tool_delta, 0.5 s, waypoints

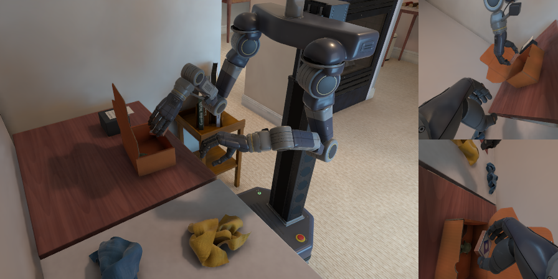R -186 602 962, -55 83 12, -21 1 -98, 49, tips 15 15 124, 21 81 126, 4 77 126, -12 73 122, -27 75 109. L 2 594 768, -65 74 -13, 74 60 -31, 32, tips 15 -24 124, 21 -70 125, 4 -71 125, -12 -71 122, -28 -73 109. Base. Camera 748, 0 56 83, 100 0 0

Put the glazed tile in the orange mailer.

R458454609535503547485t501512498i500493500m500494499r500500500l500500500 L500500500500500500501t500500500i500500500m500500500r500499500l500500500 B500500500
